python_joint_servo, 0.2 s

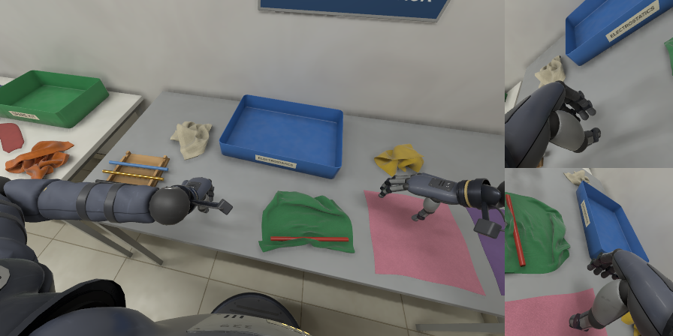R joints 5 71 -12 107 96 -56 -41, 458 -342 133, 5 6 -100, 60 80 8, 80, tips 15 0 124, 21 94 125, 4 94 125, -12 95 121, -28 95 107. L joints 51 60 -87 140 16 -84 89, 386 196 95, 2 1 -100, -100 -9 -2, 21, tips 15 -29 124, 21 -65 126, 5 -65 125, -13 -65 122, -28 -67 109. Torso joints 787. Base. Head 10 52. Camera 124 13 642, 60 11 -79, 17 -98 0
right.servo_j([0.088, 1.237, -0.208, 1.869, 1.672, -0.971, -0.719])
right.gripper.move(0.080)
right.move_thumb(0.015, 0.000, 0.124)
right.move_index(0.021, 0.094, 0.125)
right.move_middle(0.004, 0.094, 0.125)
right.move_ring(-0.012, 0.095, 0.121)
right.move_little(-0.028, 0.095, 0.107)
left.servo_j([0.896, 1.053, -1.514, 2.445, 0.282, -1.464, 1.559])
left.gripper.move(0.021)
left.move_thumb(0.015, -0.029, 0.124)
left.move_index(0.021, -0.065, 0.126)
left.move_middle(0.005, -0.065, 0.125)
left.move_ring(-0.013, -0.065, 0.122)
left.move_little(-0.028, -0.067, 0.109)
torso.move(0.787)
base.move(0.000, 0.000, 0.000)
head.move(0.175, 0.909)

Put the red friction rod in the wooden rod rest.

right.servo_j([0.087, 1.238, -0.207, 1.869, 1.674, -0.971, -0.720])
right.move_thumb(0.015, -0.001, 0.124)
left.servo_j([0.886, 0.875, -1.505, 2.412, 0.273, -1.609, 1.590])
left.move_thumb(0.015, -0.028, 0.124)
left.move_ring(-0.013, -0.065, 0.121)
head.move(0.177, 0.909)
